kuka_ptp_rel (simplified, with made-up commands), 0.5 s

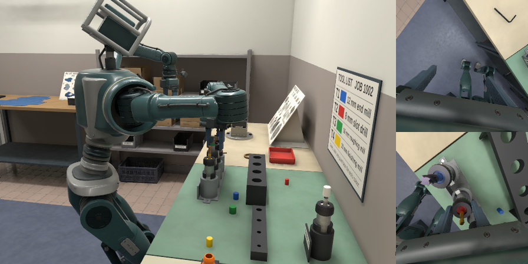R joints 98 51 -94 124 -85 89 37, 364 -175 136, 0 0 -100, 59 -81 0, 41. L joints -27 127 41 126 122 -78 54, 341 239 231, 0 0 -100, 0 -100 0, 110. Torso joints 394. Base. Camera -183 -1179 512, 41 87 -27, 90 -43 0

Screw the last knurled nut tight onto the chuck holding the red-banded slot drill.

R: PTP_REL {A1 -0.20, A2 0.11, A3 0.16, A4 0.12, A5 0.04, A6 -0.02, A7 58.70}
R: GRIP(31.7)
